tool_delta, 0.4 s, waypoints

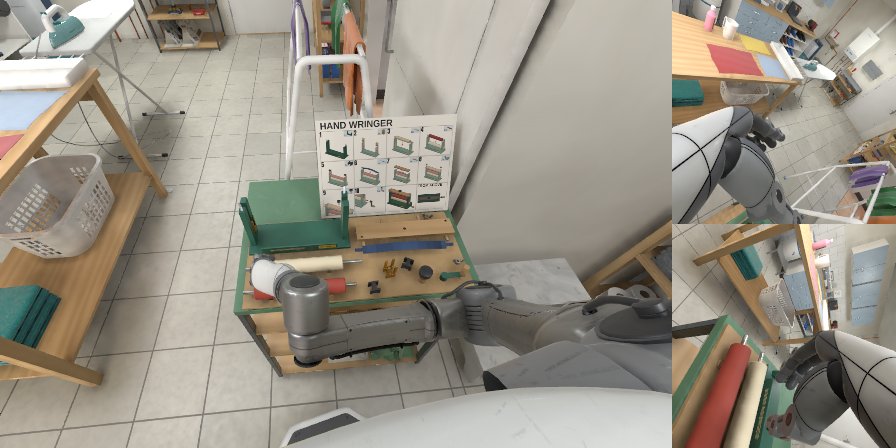R -129 628 346, 14 77 63, -97 -3 25, 40, tips 14 22 134, 25 79 136, 7 79 136, -11 80 131. L -385 112 367, 48 39 78, 86 -37 -34, 104, tips 9 10 133, 25 -112 135, 6 -113 135, -11 -113 131. Base. Head -17 52. Camera 756, 0 79 62, 100 0 0

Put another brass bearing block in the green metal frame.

R499379514537497540499t500501500i500500500m500500500 L500500500500500500500 B500500500
